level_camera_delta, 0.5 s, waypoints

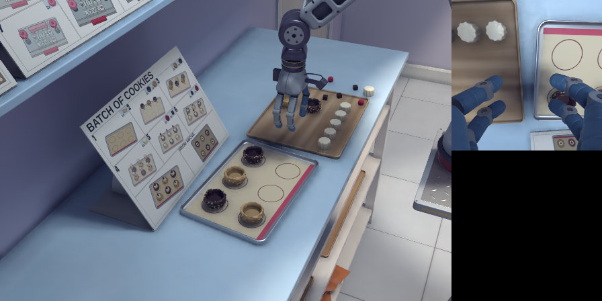R 140 771 1158, -1 100 -1, -47 -1 -88, 57, tips 18 -37 146, 18 36 146, -18 37 146, -18 -37 146. Camera 1743, -3 60 80, 100 5 0

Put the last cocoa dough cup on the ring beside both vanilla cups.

R583517690501500500501t500500500i500500500m500500500r500500500
